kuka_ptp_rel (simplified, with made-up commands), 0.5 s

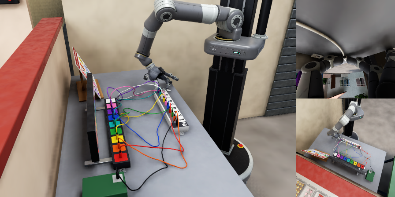R joints 37 74 -38 102 28 80 49, 201 -303 810, -12 60 -79, -99 -4 12, 7, tips 0 -18 158, 30 118 162, 0 12 161, -30 116 165. Torso joints 877. Base. Camera 1479 369 1535, -74 -47 -48, -53 85 -1

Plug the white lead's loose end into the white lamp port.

GRIP(0.0)
SET_thumb({thumb_x 0.0, thumb_y 11.5, thumb_z -5.6})
SET_index({index_x 0.0, index_y 3.2, index_z -2.6})
SET_middle({middle_x 0.0, middle_y -17.0, middle_z -10.8})
SET_ring({ring_x 0.0, ring_y 4.1, ring_z -4.1})
